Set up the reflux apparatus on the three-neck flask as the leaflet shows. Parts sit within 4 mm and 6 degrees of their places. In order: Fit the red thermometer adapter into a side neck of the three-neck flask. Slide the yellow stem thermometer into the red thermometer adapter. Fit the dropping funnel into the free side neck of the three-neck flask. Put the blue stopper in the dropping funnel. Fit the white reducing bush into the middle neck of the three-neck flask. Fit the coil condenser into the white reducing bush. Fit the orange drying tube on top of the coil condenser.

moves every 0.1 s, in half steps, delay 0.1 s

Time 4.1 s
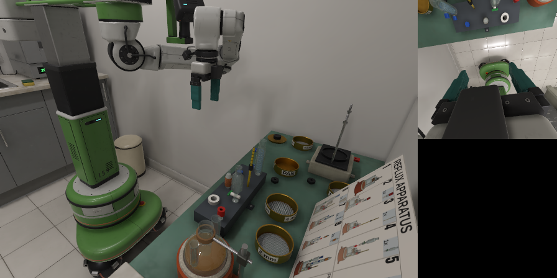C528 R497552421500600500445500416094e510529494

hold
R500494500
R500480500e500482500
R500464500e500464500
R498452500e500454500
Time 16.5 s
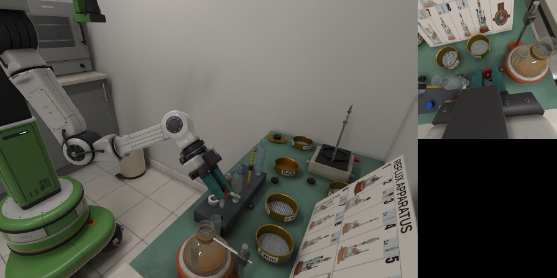C528 R511596365557571458441500419022e399584404

R477412450
R470426435
R463446422
R459464411e494492460
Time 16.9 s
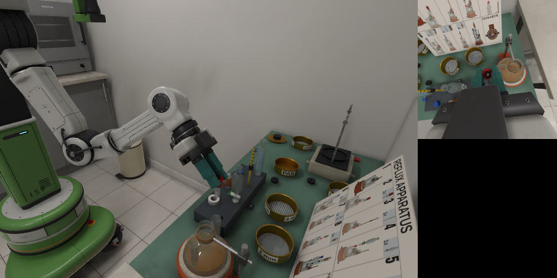C528 R506578354557571458441500419022e403581399

R456482405e486496460
R456498407
R461516422
R468528437
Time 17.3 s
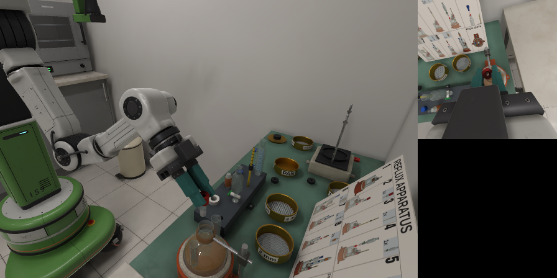C528 R497575334557571458441500419022e401580391

R482532461
R492530481
R497520495
R498512498
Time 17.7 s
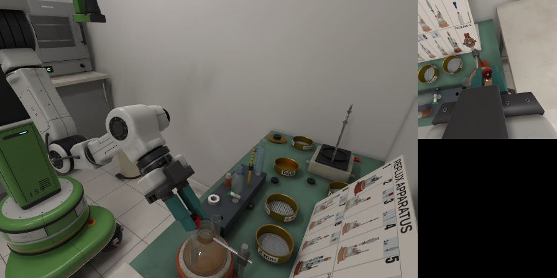C528 R494581326557571458441500419022e398581389

hold
hold
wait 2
R502506500
R502512498
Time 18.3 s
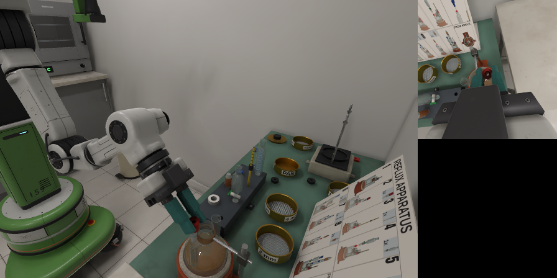C528 R493583326557571458441500419022e397582390

R500518498
R498522500
R500524500
R500522500
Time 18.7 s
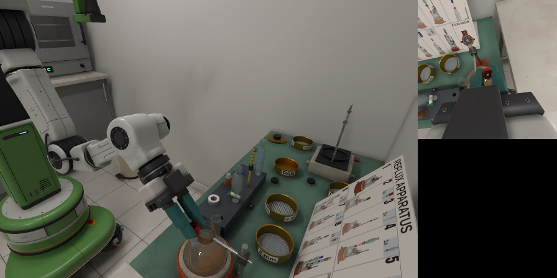C528 R494586326557571458441500419022e396583391

R500518500500498500500
R500510500
R498504500
hold
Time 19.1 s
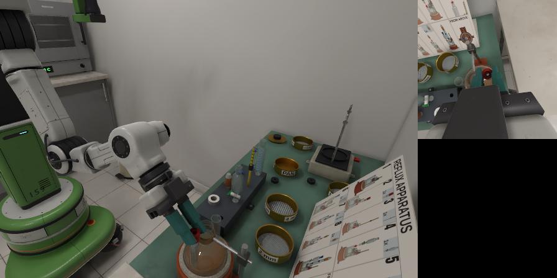C528 R494591326557571458441500419022e395583391

hold
hold
R500500500500500500514
hold
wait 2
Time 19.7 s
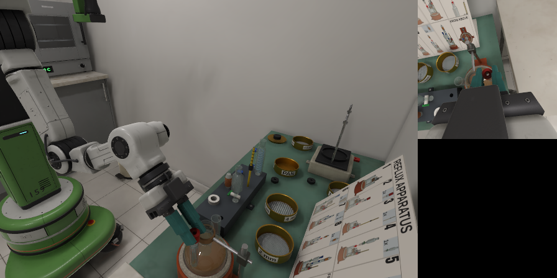C528 R494591326558570458441500419025e395584392

hold
hold
R496494503
R491484508
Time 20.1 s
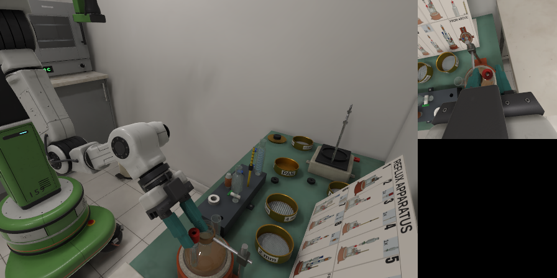C528 R494591326558570458441500419036e395584392

R485470515
R481454526
R486452540
R501462553
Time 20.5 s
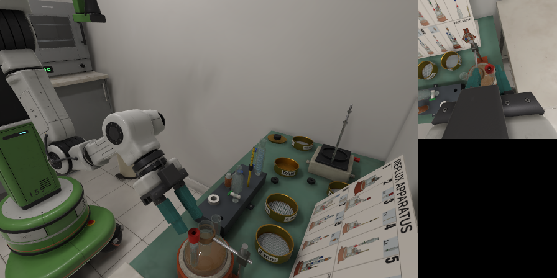C528 R490583330558570458441500419036e394584393

R518478568
R534490583502500502500
R542498591
R546498595
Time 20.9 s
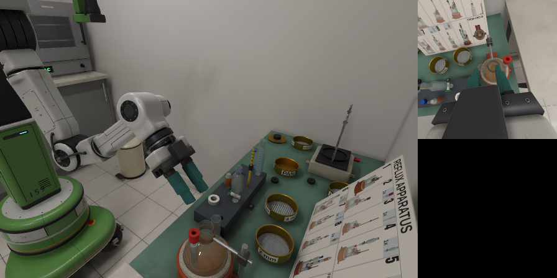C528 R495579346557571459442500419036e396585396

R546498595
R547498596
R548500594
R550504594500500502500
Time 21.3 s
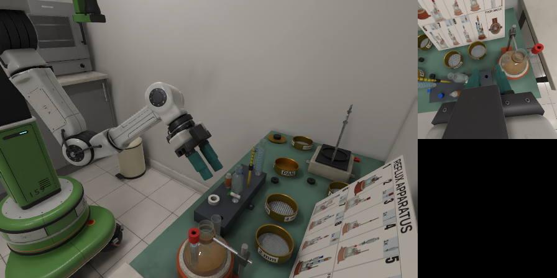C528 R504579367557571459441500419036e401584402

R552508591
R554514591
R555518587
R556524584502498500500e536478517
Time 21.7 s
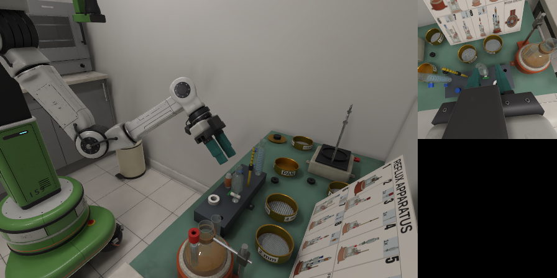C528 R515582387556572459441500419036e408580407

R557526578
R555530568
R544526554
R530518537
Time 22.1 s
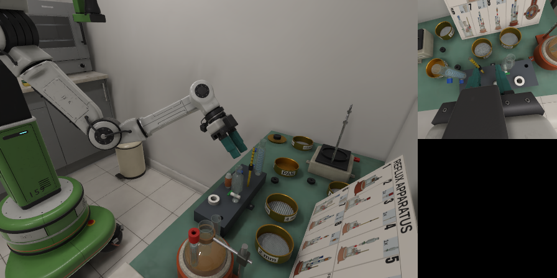C528 R527588403557572460442500419036e416575412

R519510521
R511506512
hold
R500500502500500502500
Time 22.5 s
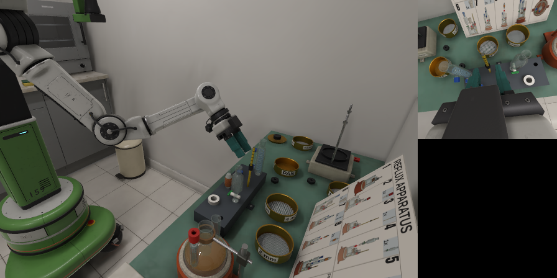C528 R531590407557572460442500419036e419573414

hold
hold
hold
hold
R507510494
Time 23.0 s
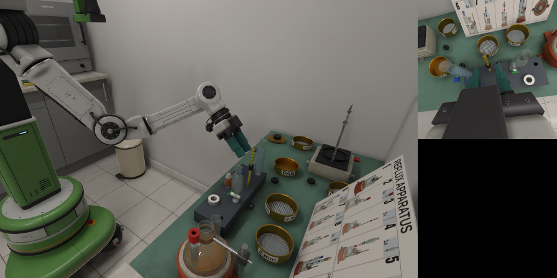C528 R531590407556572460442500419036e420572414

R514520487
R521530481
R526534478
R525532481500498498500
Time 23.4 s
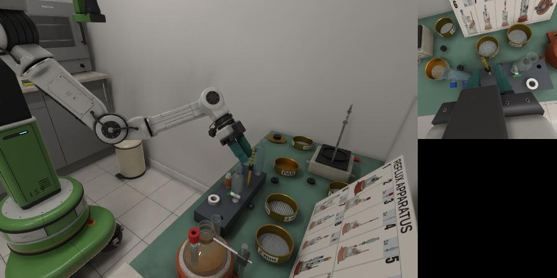C528 R534595405556572460442500419036e421571414

R519524486500498498464
R512516491
R507508494
hold
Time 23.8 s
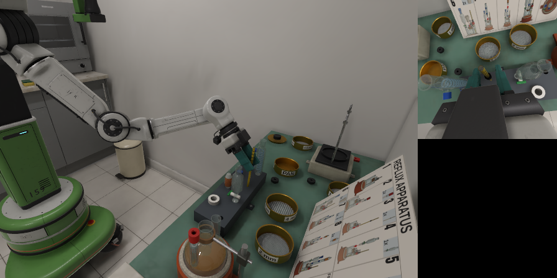C528 R538600402557572460442500418036e423570413

hold
hold
hold
hold
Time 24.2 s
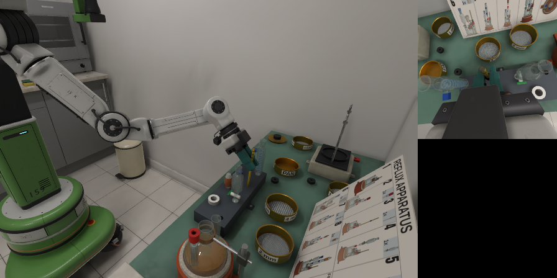C528 R538600402557572460442500418014e423569413

hold
R500486500
R498472500500500498500
R498456500
R496448503498500498500
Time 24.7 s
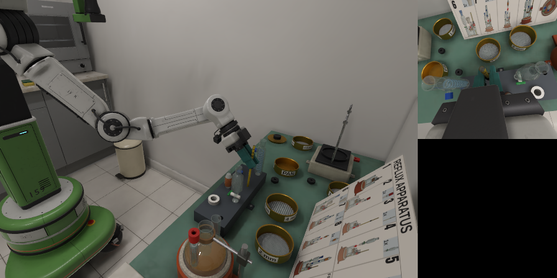C528 R538597402557572460442500418013e423569413

R498436502498500498500
R498428500
R498414498
R497404495
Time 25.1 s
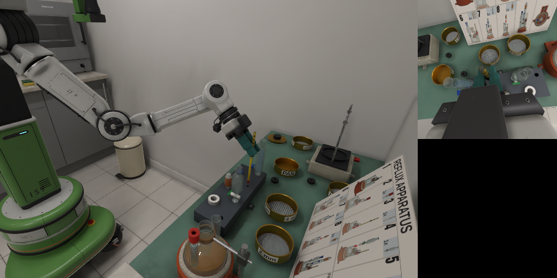C528 R538584402558571459443500418013e425568413

R490398484e523474483
R484402473
R475410458
R468418445
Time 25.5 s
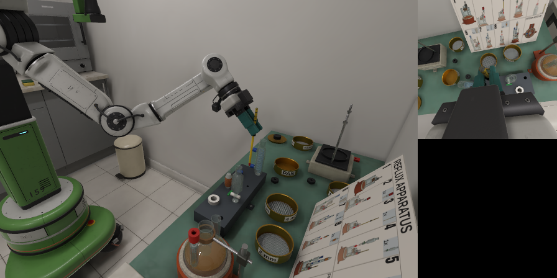C528 R536563398558571459443500418013e429563410

R459436431
R453452422
R449470415
R447482411
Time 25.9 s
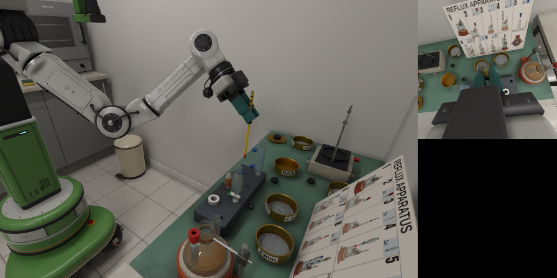C528 R528549384558571460443500418013e429561403

R447492411
R446496409
R446500409
R446500409e467514458
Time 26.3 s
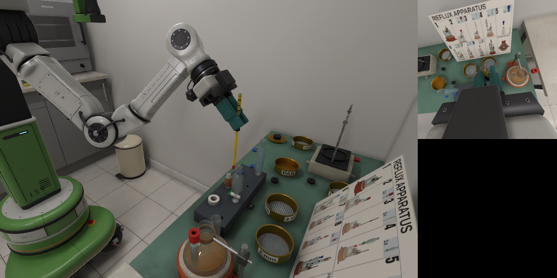C528 R517547365558571459443500418013e424565395

R447500411
R447500411
R447502411
R447506411
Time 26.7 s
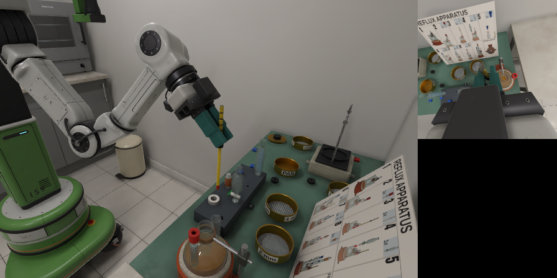C528 R507547348558571459443500418013e417567387

R453512422
R462520436
R475524458
R487524478
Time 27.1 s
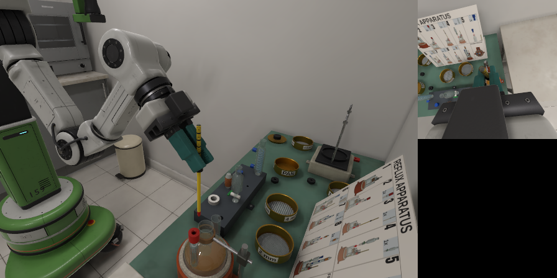C528 R496550328558571459443500418013e411569381

R496518491
R497512496
hold
hold
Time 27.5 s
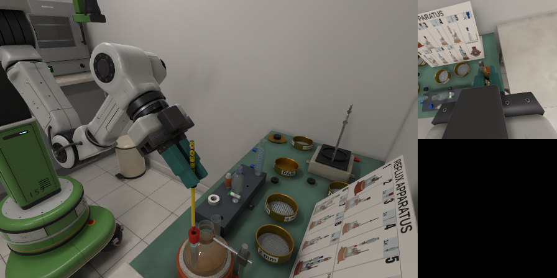C528 R494554325558571459442500418013e409571381

hold
hold
R502506502500500498500
R503514504
R503522504
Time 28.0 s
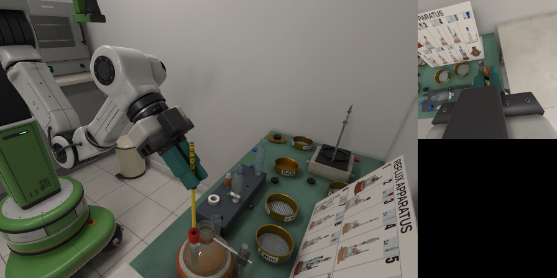C528 R494555325558570459442500418013e409572381

R500528502
R500544500
R500560500
R500572500
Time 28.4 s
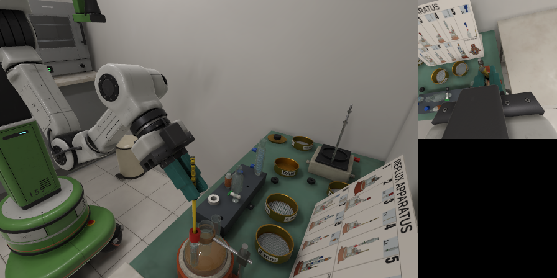C528 R495563325558570459442500418013e406575384

R500576500
R498568500
R500556500
R500542500
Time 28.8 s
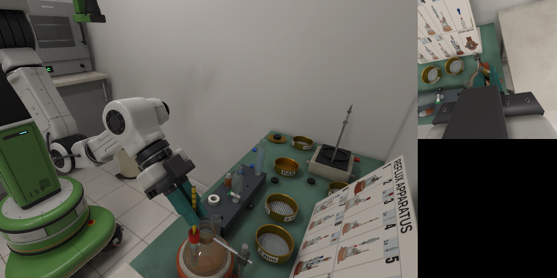C528 R495578325559570459442500418013e400580388

R500530500
R500518500
R500510500
hold
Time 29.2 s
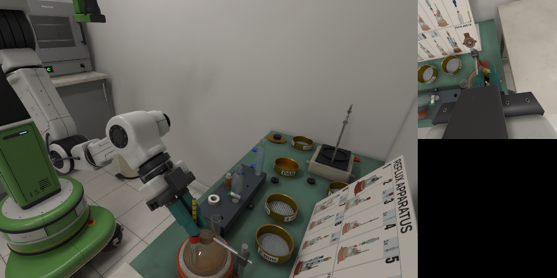C528 R495584325559570459442500418013e398582390

hold
R498502500500500500517
hold
hold
R500500500
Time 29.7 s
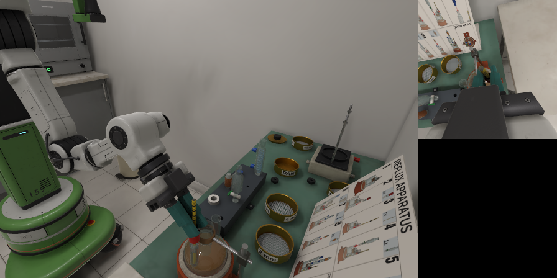C528 R495585325559570459442500418017e397582390

hold
hold
R498498500
R491494506
R481488516
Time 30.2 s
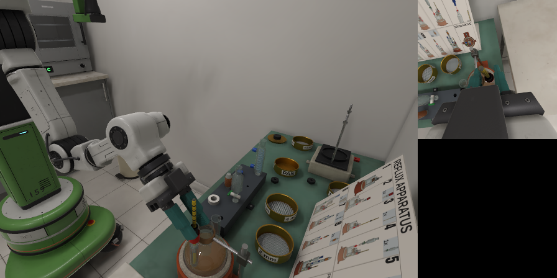C528 R495585325559570459442500418030e397582390

R468478531
R462474545500500500530
R475484558
R496494568
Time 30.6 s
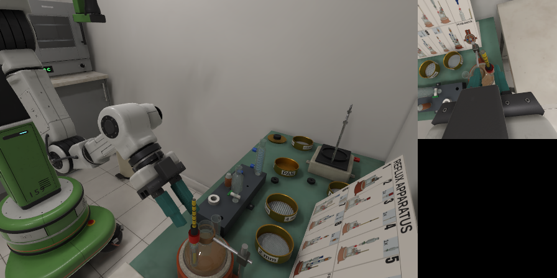C528 R489581330559570459442500418030e394585394

R517506582
R531514592
R540520596
R540520596
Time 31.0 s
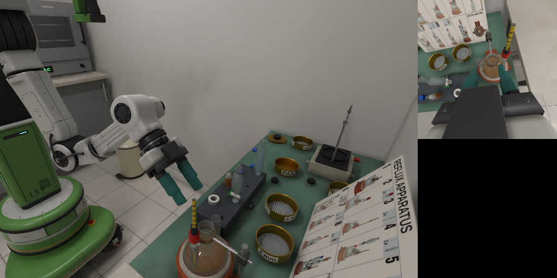C528 R491581348559570459442500418053e392587400

R543520597
R545520597
R550520592
R555522587e528490508
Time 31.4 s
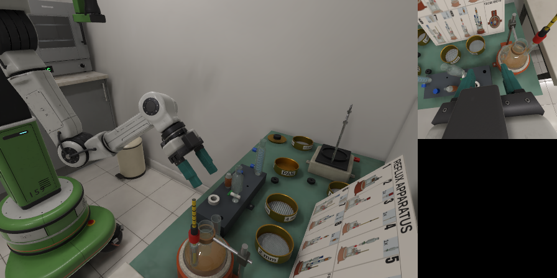C528 R499586369558570459442500418060e394587406

R557522576
R554522562
R544516546500500500500
R528510529
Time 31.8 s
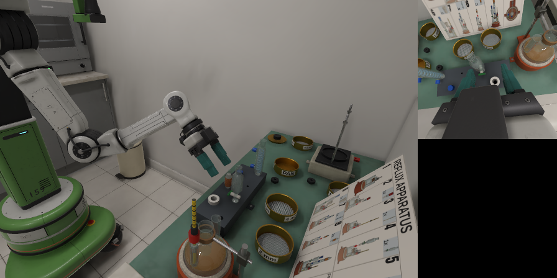C528 R511591386558570459442500418060e401585408

R515504515
R508502509
R505500503
hold
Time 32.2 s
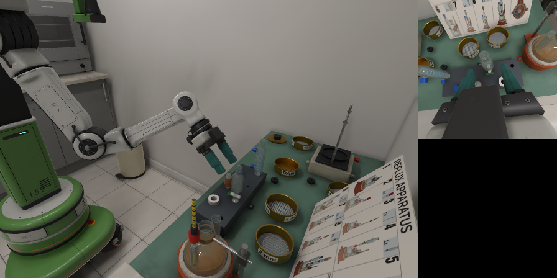C528 R515593390558570459442500419060e404583409

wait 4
R498498500
hold
hold
hold
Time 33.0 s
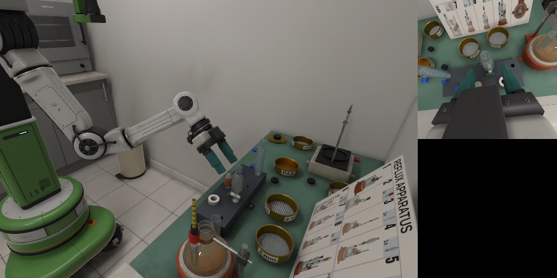C528 R515592391558570459442500418060e404583409

R505506495
R510514490
R519526484500500502500
R526536480
R528536478
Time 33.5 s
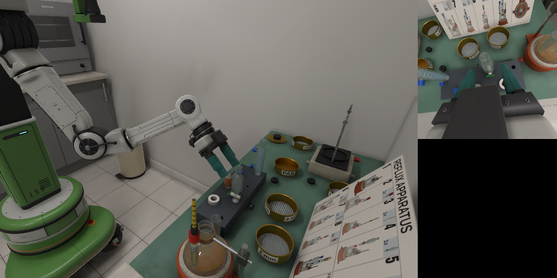C528 R518596389558571459442500418060e405582409

R525530481
R518524486
R512518491502500500460
R509510494500500500460
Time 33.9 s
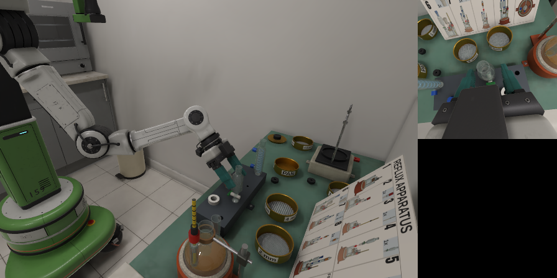C528 R523603385557571459442500418060e408580407

R505504497500500500460
hold
hold
R500498500500500500460
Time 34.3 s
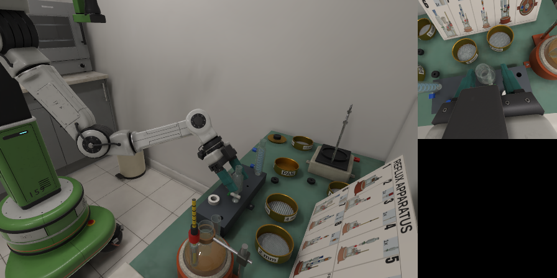C528 R525604384557571459442500419055e409580407

R500500500500500500460
R500500500500500500490
R500500500500500500490
R500500500500500500490
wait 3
